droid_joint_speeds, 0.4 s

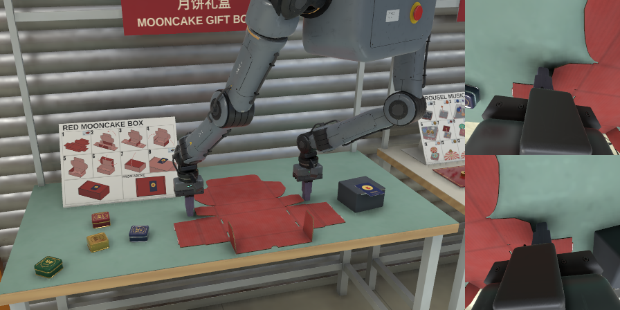R joints -13 -3 -8 77 11 -64 24, 305 -187 16, 0 0 -100, -44 -90 0, 0. L joints 25 0 -12 32 -9 -56 -8, 494 195 16, 0 0 -100, -44 -90 0, 0. Torso joints 680. Base. Camera -644 973 775, 70 -60 -37, -65 -76 -1

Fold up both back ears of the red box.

[-0.01, 0.02, -0.13, 0.14, 0.09, -0.14, 0.04, 1.00, -0.23, 0.01, -0.03, 0.51, -0.02, -0.28, 0.08, 0.99, 0.000, 0.000, 0.000, 0.000]
